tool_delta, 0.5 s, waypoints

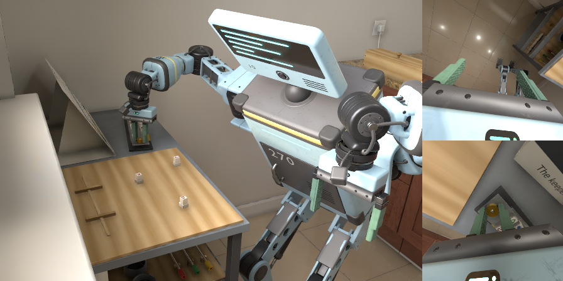R -233 653 1364, -1 100 -1, -97 -1 25, 25. L 264 468 653, 0 100 0, -68 0 74, 110. Base. Camera 697, 1 43 90, 100 -3 0

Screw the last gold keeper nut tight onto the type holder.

R501499500500500467512 L500500500 B500500500
